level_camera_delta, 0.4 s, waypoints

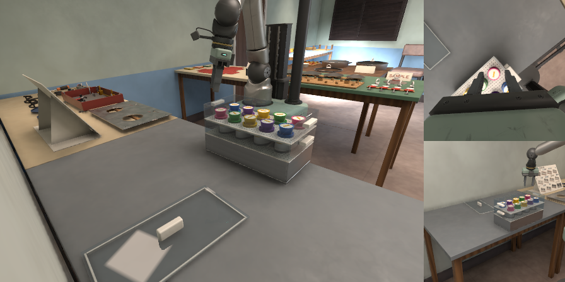R 3 162 763, -21 98 -3, -16 0 99, 47. Base. Camera 405, -2 43 90, 100 4 0

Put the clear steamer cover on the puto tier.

R413544435497481511493 B500500500
